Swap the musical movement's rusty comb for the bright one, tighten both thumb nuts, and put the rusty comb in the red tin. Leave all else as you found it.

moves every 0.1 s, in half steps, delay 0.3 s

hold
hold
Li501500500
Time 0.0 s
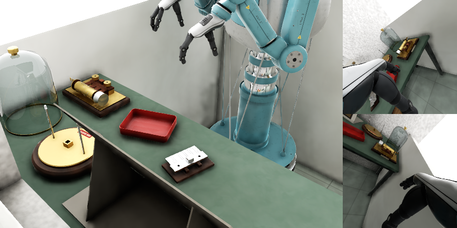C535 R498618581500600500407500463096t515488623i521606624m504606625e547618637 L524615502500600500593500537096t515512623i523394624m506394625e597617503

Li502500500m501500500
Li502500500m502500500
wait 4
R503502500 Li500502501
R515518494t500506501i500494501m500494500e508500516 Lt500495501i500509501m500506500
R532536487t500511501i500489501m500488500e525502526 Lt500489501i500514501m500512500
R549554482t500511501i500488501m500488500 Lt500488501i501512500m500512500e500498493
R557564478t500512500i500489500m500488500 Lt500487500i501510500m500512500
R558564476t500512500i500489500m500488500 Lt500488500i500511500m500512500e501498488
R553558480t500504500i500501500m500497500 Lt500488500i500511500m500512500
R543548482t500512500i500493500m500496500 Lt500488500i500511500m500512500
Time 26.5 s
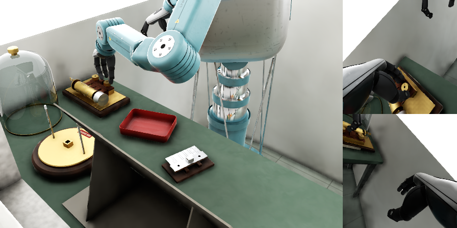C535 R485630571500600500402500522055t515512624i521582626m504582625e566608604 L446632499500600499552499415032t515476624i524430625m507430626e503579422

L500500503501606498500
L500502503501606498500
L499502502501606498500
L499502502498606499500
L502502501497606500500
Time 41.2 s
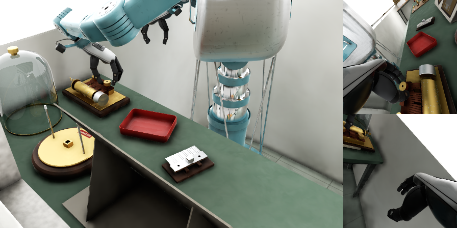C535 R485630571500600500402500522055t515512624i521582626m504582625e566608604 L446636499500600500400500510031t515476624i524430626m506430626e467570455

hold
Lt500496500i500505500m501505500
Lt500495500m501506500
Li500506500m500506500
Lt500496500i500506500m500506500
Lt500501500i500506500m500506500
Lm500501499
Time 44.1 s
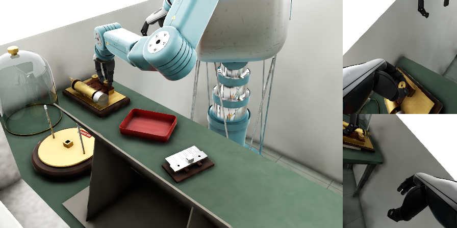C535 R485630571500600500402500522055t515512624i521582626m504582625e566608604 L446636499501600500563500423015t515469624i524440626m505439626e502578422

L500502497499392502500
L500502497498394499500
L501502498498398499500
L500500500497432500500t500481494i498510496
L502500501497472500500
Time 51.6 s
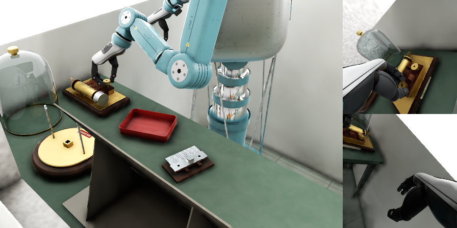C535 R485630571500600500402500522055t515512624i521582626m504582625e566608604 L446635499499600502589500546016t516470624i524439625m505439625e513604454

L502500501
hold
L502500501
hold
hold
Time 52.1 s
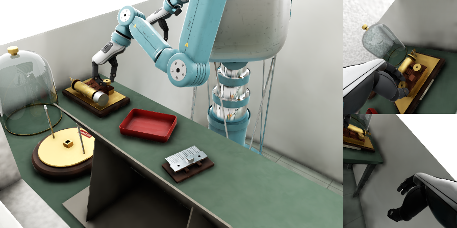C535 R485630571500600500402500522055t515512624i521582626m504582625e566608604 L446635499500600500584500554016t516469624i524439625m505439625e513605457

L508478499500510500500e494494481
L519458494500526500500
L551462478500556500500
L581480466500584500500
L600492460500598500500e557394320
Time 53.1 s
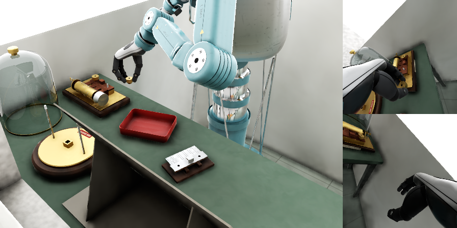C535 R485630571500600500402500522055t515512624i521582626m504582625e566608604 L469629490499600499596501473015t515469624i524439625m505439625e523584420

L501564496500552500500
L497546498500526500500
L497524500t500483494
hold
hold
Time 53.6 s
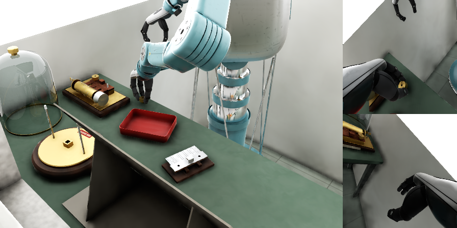C535 R485630571500600500402500522055t515512624i521582626m504582625e566608604 L477647488500600499558500419015t515469624i524439625m505439625e516564409

L500502500500506500500t501487496i499508498m500506497
L500502500500512500500t500495499i500503499m500502499
L500502497500514500500t500501500i500499500m500499500
L500498497500514500500i499498500m500499500
L500480500500510500500t500501500i499498500m500498500
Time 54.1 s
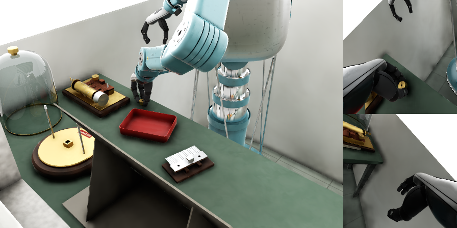C535 R485630571500600500402500522055t515512624i521582626m504582625e566608604 L477649488500600500554500416015t514469624i524439625m505439625e515565410

L499460502501510498500t500502500i500498500m500498500
L496440502500528500500t501506500i500494500m500494500
L493432502500548500500t501507500i500491500m501492500
L481434508500560500500t501505500i500494500m501494500
L459450522500568500500
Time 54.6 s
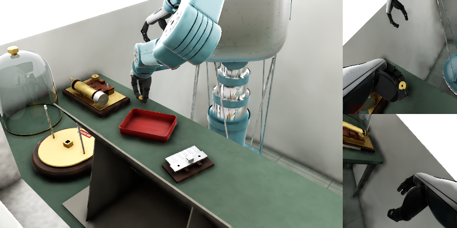C535 R485630571500600500402500522055t515512624i521582626m504582625e566608604 L476643488500600500543500410022t514472624i524436625m505435625e511560409

L438464536501574498500
L421478546501580498500
L409490552501588498500
L404496555500590500500
L404498555500590500500
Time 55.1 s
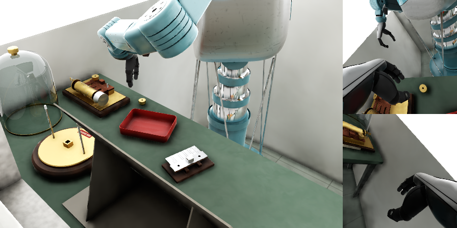C535 R485630571500600500402500522055t515512624i521582626m504582625e566608604 L466630493500600500486500401034t515478624i524429625m506428625e499558412

L409502552499586502500
L415506546499580502500
L436516535496562502500
L462524521496542502500
L484522508498522503500
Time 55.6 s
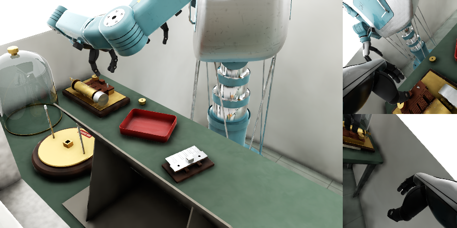C535 R485630571500600500402500522055t515512624i521582626m504582625e566608604 L441629506501600502419501441035t515478624i524429625m506428625e473571444

L494512501
hold
hold
hold
hold
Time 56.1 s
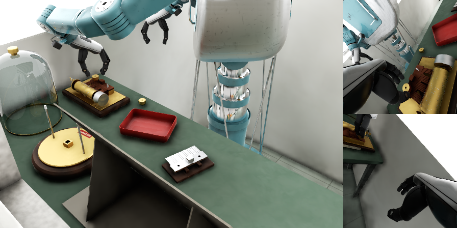C535 R485630571500600500402500522055t515512624i521582626m504582625e566608604 L434633510500600501406500465035t515478624i524429625m506428625e464570465

hold
L498502499
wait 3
L501504498t500495500i500504500m500504500
L500508497i500505500m500505500
L500514497t500495500i500505500m500505500
L500518500t500496500i500505500m500505500
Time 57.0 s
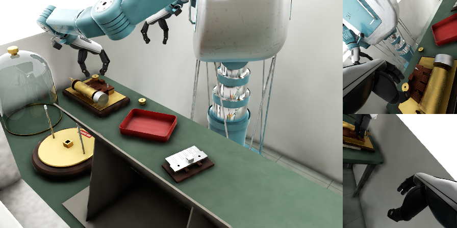C535 R485630571500600500402500522055t515512624i521582626m504582625e566608604 L434633510500600500407500465035t515478624i524429625m506428625e464570465

Lt500496500i500505500m500505500
L500504500t500496500i500505500m500505500
Lt500501500i500505500m501500500
Li500506500m500499500
Lt501488497i499505498m500506498
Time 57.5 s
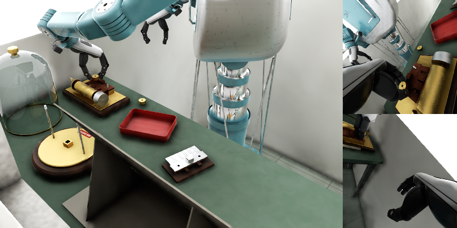C535 R485630571500600500402500522055t515512624i521582626m504582625e566608604 L434636510500600500407500465020t515471624i524436625m506436625e465571466

Lt502478493i498509496m499511496
Lt502478493i498509496m499511496
Lt502479492i498510496m500511495
Lt502479493
L500500500500494500500
L500500500500458500500
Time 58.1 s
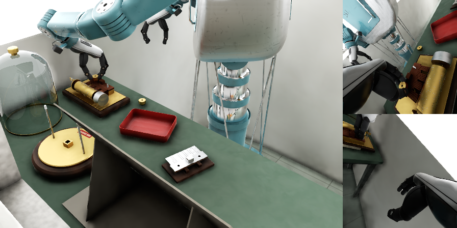C535 R485630571500600500402500522055t515512624i521582626m504582625e566608604 L434636510500600500407500465015t515469624i524440625m506438625e465571466

L500500500500420500500e526516425
L500500500500402500500
L500500500501398498500t503476491i497511496m499512495
L498500499501398498500t504473489i497512495m499514494
L498500499500398500500t504470488i497514495m499515493
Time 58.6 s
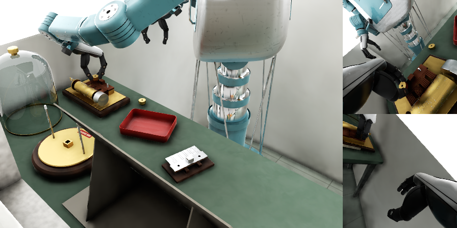C535 R485630571500600500402500522055t515512624i521582626m504582625e566608604 L434636510500600500426499432015t514469624i524440625m507437625e467572458

L498502499500398500500e551498426
L500502500502398501500e552506441
L500502500502400501500m498516493e562534467
L501502498500400500500e564550488
L501502498500400500500
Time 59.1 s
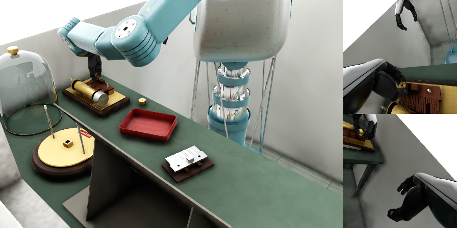C535 R485630571500600500402500522055t515512624i521582626m504582625e566608604 L434636510501600499510499400015t515468624i525440625m507437625e480575437

L498502499499398502500
L498502499499398502500
L498502499499396502500
L497502498499396502500
L498502496500396500500
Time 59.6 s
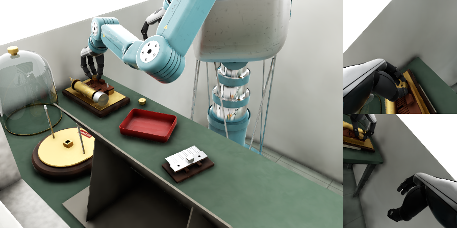C535 R485630571500600500402500522055t515512624i521582626m504582625e566608604 L434636510501600500584500446014t514468624i524440625m505438625e495587435

L500502497498398499500
L500500497498402499500
L501500498497436500500
L501500498497474500500
hold
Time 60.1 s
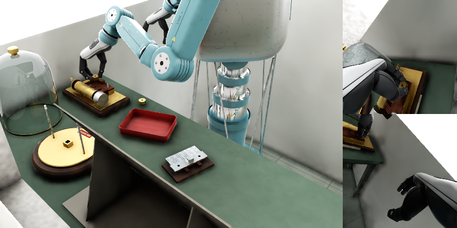C535 R485630571500600500402500522055t515512624i521582626m504582625e566608604 L434636510500600501593499536014t515468624i524440625m505438625e502602459

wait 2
L501498496t501483494i498509497m501508496
L501494496t500498500i500501500m500501500
L500488497t500501500i500499500m500499500
L500484497500508500500t499501500i500499500m499498500
L500486500500544500500t499501499i499499499m500497499
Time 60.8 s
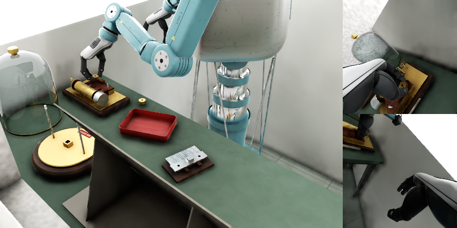C535 R485630571500600500402500522055t515512624i521582626m504582625e566608604 L434636510500600500584500554015t516468624i525440625m505438625e501603469

L499494502500580500500t500502500i500498500m500497500e496480409
L500498500500600500500t500506500i500492500m501493500
L502498501501604498500i499493500m501495500
L503496502501604498500
L502494501503604500500m501499500
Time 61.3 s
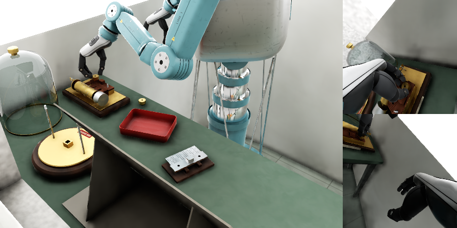C535 R485630571500600500402500522055t515512624i521582626m504582625e566608604 L434633510500600499596500529020t515471624i525437625m505435625e501601460

L500494500503604500500
L500496500503604500500
L500496500503604500500
L497498500504604498500
L497498500504602498500
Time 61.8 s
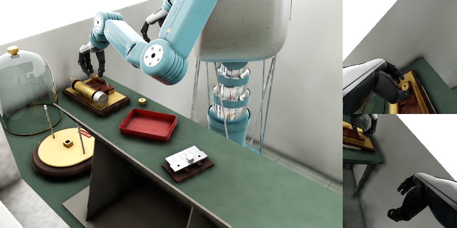C535 R485630571500600500402500522055t515512624i521582626m504582625e566608604 L434633510500600499580499440031t515476624i524430625m506430625e495588436

L499500502503602500500
L499500502503604500500
L500502503501604498500
L500502503500602500500
L499502502500602500500
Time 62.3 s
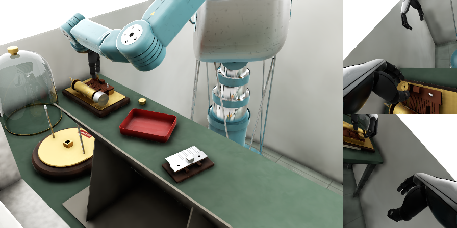C535 R485630571500600500402500522055t515512624i521582626m504582625e566608604 L434633509500600499500499400031t515476624i524430625m507430625e482577437

L499502502500602500500
L499504502498596499500
L500510500497562500500
L500516500
L501514498
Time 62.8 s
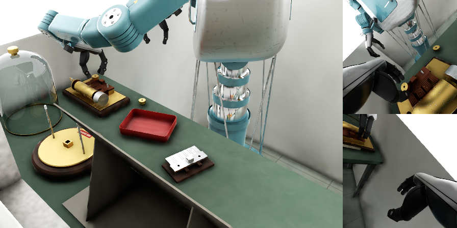C535 R485630571500600500402500522055t515512624i521582626m504582625e566608604 L434634510500600501420501440031t515476624i524430625m507430625e468574458

hold
L500502500500500500500
hold
L500500500
Lt500496500i500505500m500504500
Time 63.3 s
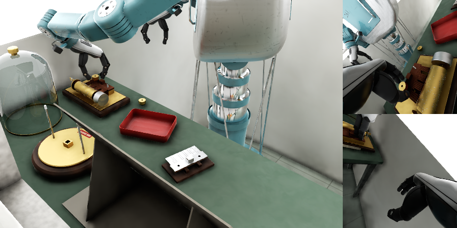C535 R485630571500600500402500522055t515512624i521582626m504582625e566608604 L434636510500600500407500464031t515476624i524430625m507430625e465572466

hold
Lt500496500i500505500m500504500
Lt500496500i500505500m500504500
Li500505500m500504500
Lt500501500i500505500m500504500
Lm500499500
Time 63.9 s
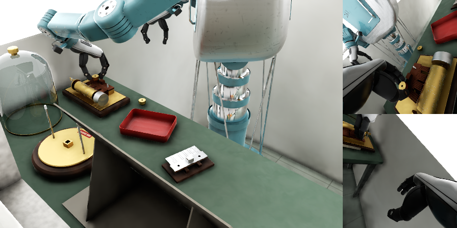C535 R485630571500600500402500522055t515512624i521582626m504582625e566608604 L434636510500600500407500464022t516472624i524436625m507434625e465572467

Lt500493498i500503499m500502499
Lt501484496i499506498m499505498
Lt501483495i498508497m499507497
L500500500500478500500t500488497i499507497m500505498
L499500502500438500500t500487497i499508497m500506498
L499500502500410500500
